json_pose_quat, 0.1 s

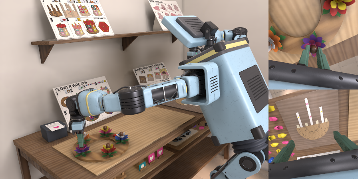R 424 -370 285, 0 0 -100, 0 100 0, 110. L 446 644 79, 0 0 -100, -74 67 0, 21. Base. Camera -467 1177 600, 68 -69 -26, -72 -69 -6
{"right": {"position": [0.424, -0.370, 0.285], "rotation": [0.001, 0.000, 1.000, 0.000], "gripper": 0.110}, "left": {"position": [0.446, 0.644, 0.079], "rotation": [0.001, -0.408, 0.913, 0.002], "gripper": 0.021}, "base": [0.000, 0.000, 0.000]}

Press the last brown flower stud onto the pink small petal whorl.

{"left": {"rotation": [0.001, -0.408, 0.913, 0.001], "gripper": 0.035}}
